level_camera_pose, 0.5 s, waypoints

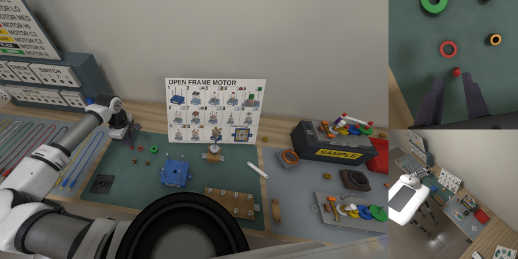R -289 606 408, 1 100 0, -16 0 -99, 26. Base. Head -9 52. Camera 669, 0 79 61, 100 0 0
R428651352501600500484500401026 B500500500 E500500

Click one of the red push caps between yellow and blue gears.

R426664351500600500485500401026
